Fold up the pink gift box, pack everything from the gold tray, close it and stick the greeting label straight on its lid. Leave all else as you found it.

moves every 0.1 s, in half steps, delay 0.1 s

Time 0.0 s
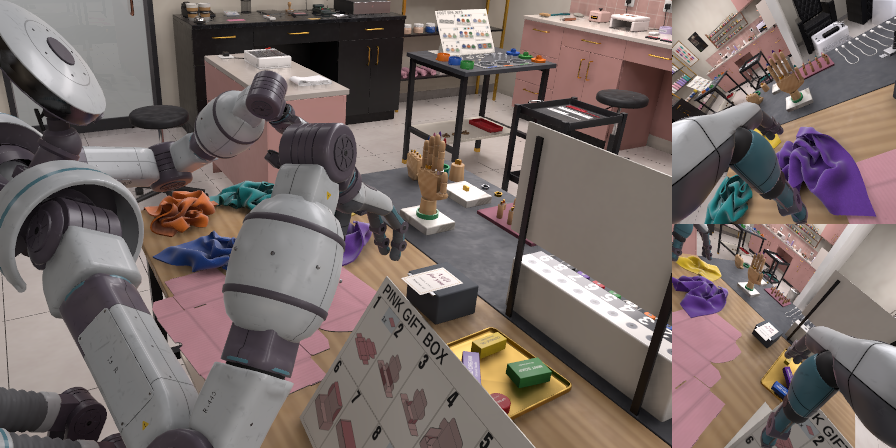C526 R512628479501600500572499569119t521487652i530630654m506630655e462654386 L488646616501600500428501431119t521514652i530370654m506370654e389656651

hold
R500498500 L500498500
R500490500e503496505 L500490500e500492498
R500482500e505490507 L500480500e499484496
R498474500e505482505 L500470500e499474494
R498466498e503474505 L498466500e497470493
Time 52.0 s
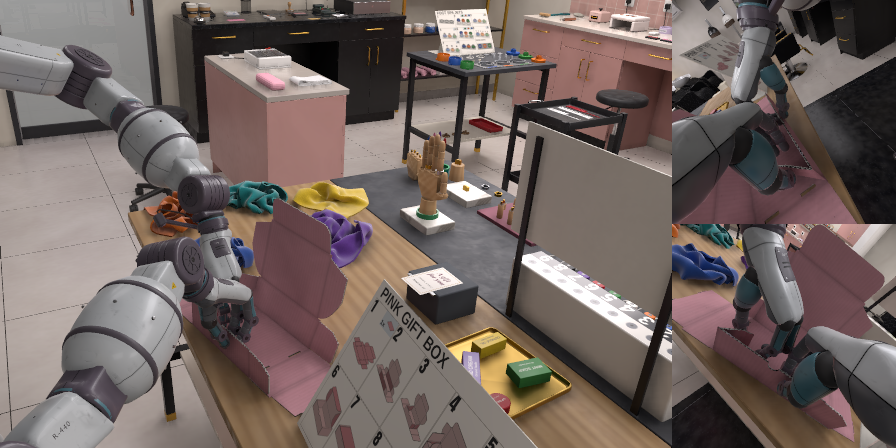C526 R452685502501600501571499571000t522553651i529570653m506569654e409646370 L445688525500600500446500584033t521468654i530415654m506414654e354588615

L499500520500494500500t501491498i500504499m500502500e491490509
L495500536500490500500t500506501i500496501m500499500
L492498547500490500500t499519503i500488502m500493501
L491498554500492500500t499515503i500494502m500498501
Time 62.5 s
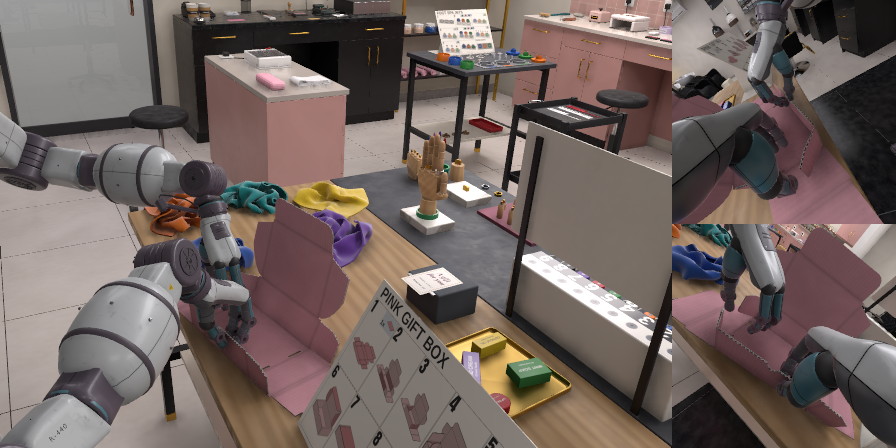C526 R451685501501600501571499571000t522553651i529570653m506569653e408646369 L442686542500600499445501583052t522478653i530406654m506406655e323634596

Le494552441
L503502499e498552438
L503502499503502499500e499550435
Le503546432
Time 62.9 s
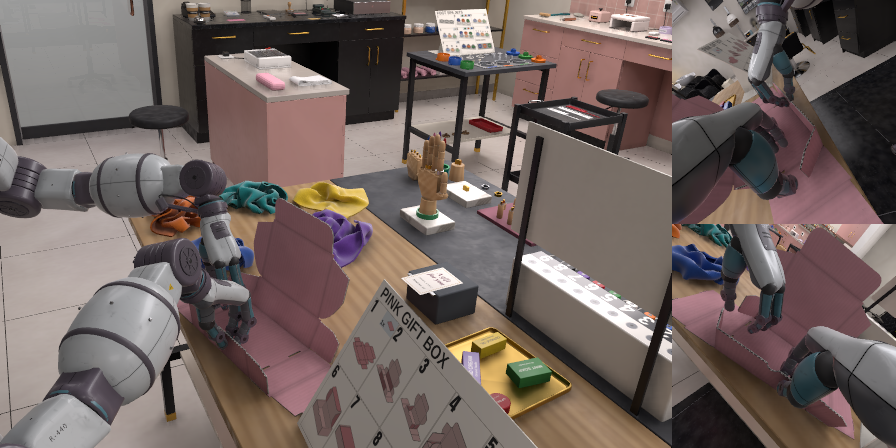C526 R451685501501600501571498571000t522553651i529570653m506569653e408646369 L442686542500600499445501583052t522478653i530406654m506406655e322645583

L504502500502500501500e505532446
Le504514475
hold
hold
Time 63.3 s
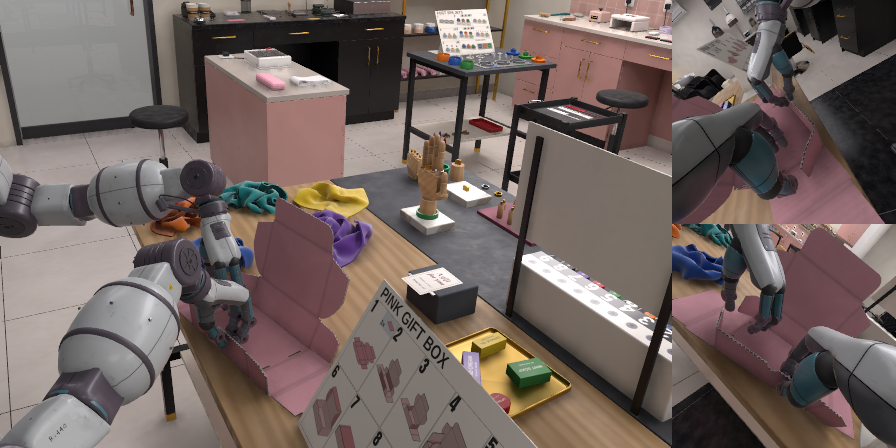C526 R451685501501600501571498571000t522553651i529570653m506569653e408646369 L443686542500600500445500584052t522478653i530406654m506406655e322652573

L499472502
L496442504
L491430509
L483438512499496502500t500498500i500501500m500503499
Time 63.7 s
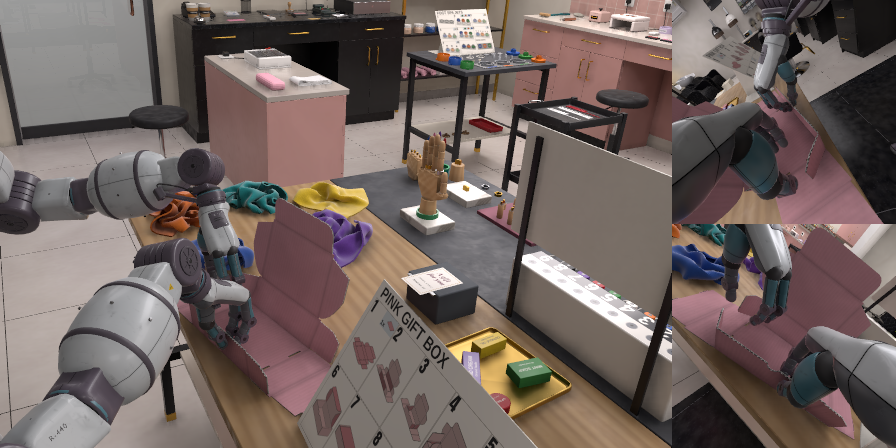C526 R451685501501600501571498571000t522553651i529570653m506569653e408646369 L442678542500600500445500584052t522478653i530406654m506406655e323650575

L465462512497472501500t500495500i500505500m500506499e453508501
R495520497 L448488510495446502500t500495500e411524477
R484512487496496503500 L437502509495434502500t500495500i500504500m500505500e394530462
R475506478497492501500e503484472 L439500510497432501500t500496500i500504500m500504500e396526454
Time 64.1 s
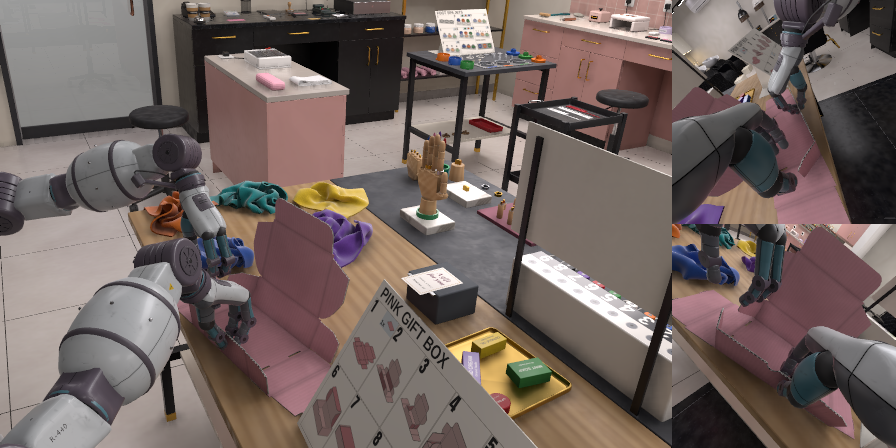C526 R450685501501600501571499571000t522553651i529570653m506569653e408646369 L433671545500600498425501566043t522474653i530410654m506411654e313652575

R471496474499490502500 L439504510496432503500t500496500i500504500m500504500e400526441
R471490474499492502500 L441504511496432503500t500496500i500504500m500504500e406526428
R480496481499502502500 L441508511496432503500t500495500i500504500m500504500e415526415
R489508490497512501500 L439514510496432503500t500495500i500504500m500504500e422526402
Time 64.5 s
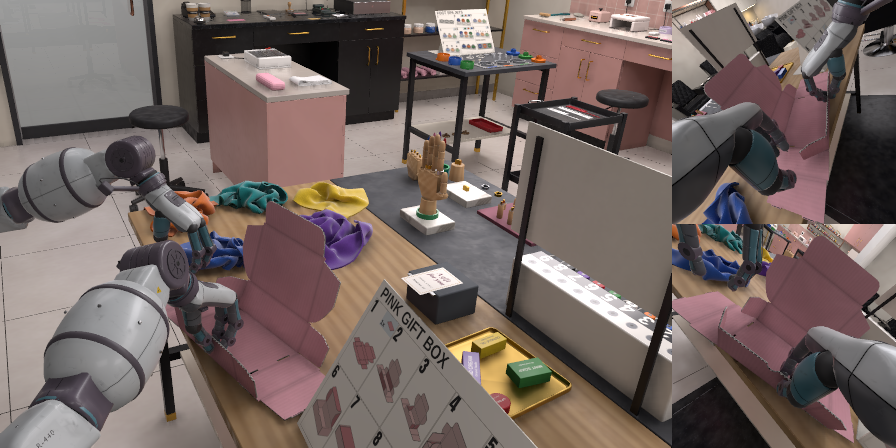C526 R444684496501600501567499575000t522552651i529570653m506568653e408642363 L420671547501600494402502520034t522469653i530414654m506416654e292657563

R496508498497510501500 L441514511496432503500t500495500i500504500m500504500e431524393
L443514511495434502500t499495500i500504500m500504500
L444520514480450490500t499495500i500504500m500504500
L443526520463468477500t500495500i500504500m500504500
